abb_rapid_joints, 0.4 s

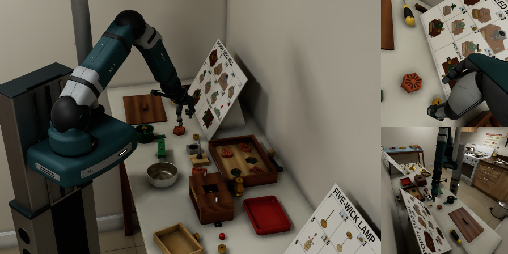R joints -96 51 100 -8 1, -17 604 91, -1 0 -100, -9 100 1, 34, tips 15 13 124, 15 80 125, 6 44 74. Torso joints 781. Base. Camera 1286 -911 1245, -55 66 -51, 77 64 -1
MoveAbsJ [-95.7,51.1,99.6,-8.0,0.8], vmax, fine, tool0;
g_MoveTo 34.0;
Set_thumb [14.9,13.0,124.5];
Set_index [15.2,80.4,125.5];
Set_middle [6.2,43.6,74.4];
Set_torso [781.5];
Set_base [0.0,0.0,0.0];

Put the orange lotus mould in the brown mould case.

MoveAbsJ [-97.8,51.6,99.5,-8.0,3.6], vmax, fine, tool0;
g_MoveTo 34.3;
Set_thumb [14.8,13.2,124.5];
Set_index [14.9,81.1,125.6];
Set_middle [6.1,43.6,73.8];
Set_base [0.2,0.0,0.0];
